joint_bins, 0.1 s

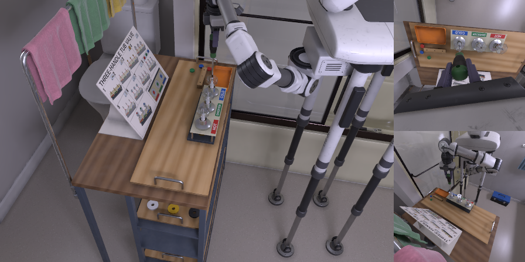R joints -47 120 58 109 50 106 98, 574 -121 329, 0 0 -100, -10 99 0, 31. Torso joints 596. Camera 662 1103 1096, -2 -69 -72, -100 1 2

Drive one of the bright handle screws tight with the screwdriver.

129 127 127 128 129 129 86 62 128
